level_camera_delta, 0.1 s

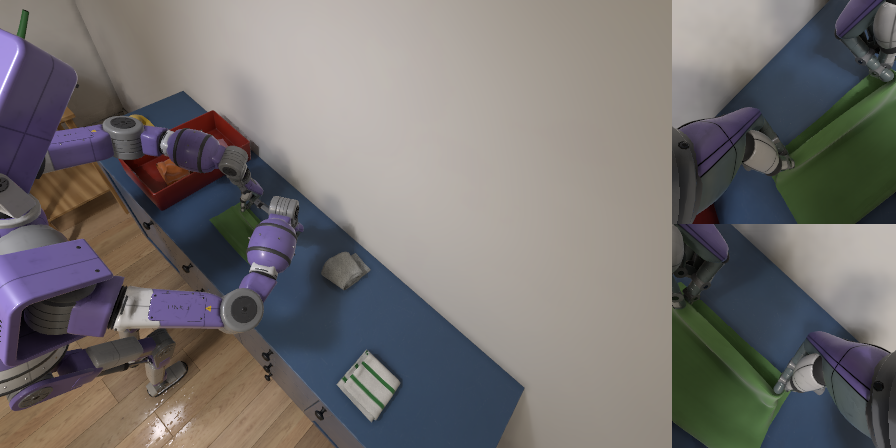R -24 967 524, -25 90 -35, 54 43 72, 0, tips 6 50 123, 19 37 120, 6 47 63, -10 43 56. L -159 967 654, -34 90 -26, -72 -43 -54, 0, tips 18 -42 125, 17 -51 126, 6 -45 63, -10 -43 56. Base. Camera 1000, 14 83 53, 99 -16 0

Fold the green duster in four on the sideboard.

R504501503500500500500t510520493i502491495m500498500r500500500 L500501503500500500500t499478490i504523489m500501501r500500500 B500500500
